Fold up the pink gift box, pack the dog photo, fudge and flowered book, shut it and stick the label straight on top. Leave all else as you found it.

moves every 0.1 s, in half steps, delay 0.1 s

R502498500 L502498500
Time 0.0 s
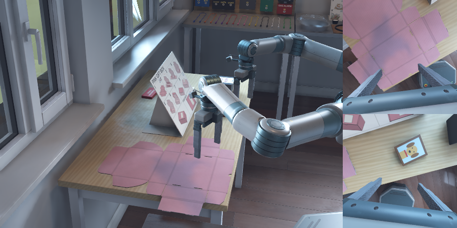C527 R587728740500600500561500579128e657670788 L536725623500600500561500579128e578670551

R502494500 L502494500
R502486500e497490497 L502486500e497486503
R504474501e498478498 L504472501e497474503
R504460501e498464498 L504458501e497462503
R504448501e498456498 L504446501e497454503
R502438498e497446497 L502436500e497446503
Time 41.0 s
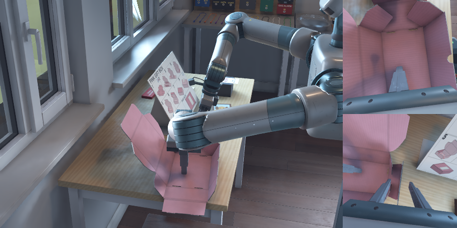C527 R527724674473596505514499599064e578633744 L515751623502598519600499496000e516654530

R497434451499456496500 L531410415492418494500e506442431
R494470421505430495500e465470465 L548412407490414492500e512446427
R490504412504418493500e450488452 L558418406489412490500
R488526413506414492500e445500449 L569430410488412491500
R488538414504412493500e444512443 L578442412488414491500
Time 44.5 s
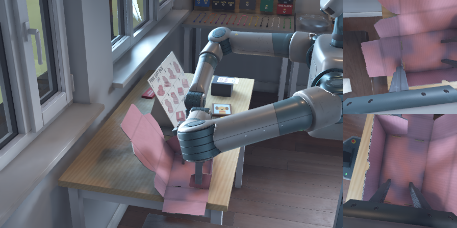C527 R523752640498599487401500513064e556645717 L526743596501600500513500599000e520652513

L525498564
L525498544
L501500504
L467504456
L433502417501500504500e519484413
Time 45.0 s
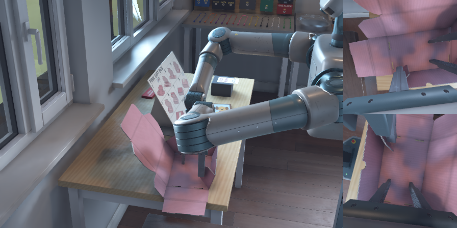C527 R523752640498599486401500513064e556645717 L528743604500600500513500599000e518653523

L412494395502500508500e526474393
L395474402504500516500e527464405
L375454423503500520500e523456423
L358446453501500522500e511458460
L342450482502500524500e500466492
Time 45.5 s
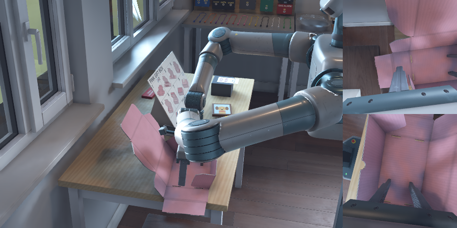C527 R523752640498599487401500513064e556645717 L507739586491600502513499599000e522647506

L346474499501500522500
L363500510503500522500
L400532513502500518500
L449562512
L509568512e497542521
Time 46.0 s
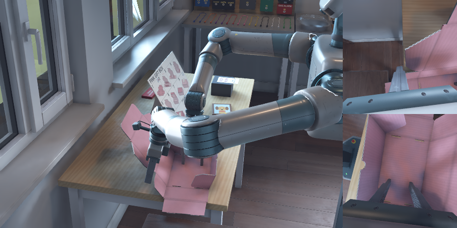C527 R523752640498599487401500513064e556645717 L478739586477597503513500599000e521647508

L566552511e503530503
L597520510e504512493
L602494505
L604498513
L583500528
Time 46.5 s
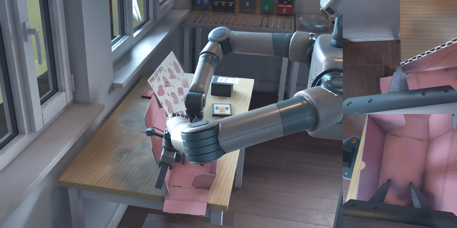C527 R523752640498599487401500513064e555645717 L492743587475597503513500599000e522649506

L566496546500500498500
L558498562
L544500572
L527500578e479510577
L510500578e480504581
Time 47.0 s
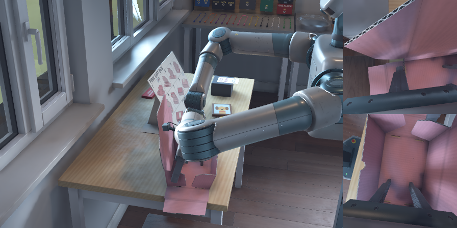C527 R523752640498599487401500513064e556645717 L504743600476597503513500599000e519652517

L497498575
L491498560
L492498535
L511500487500500498500
L543502430500500492500
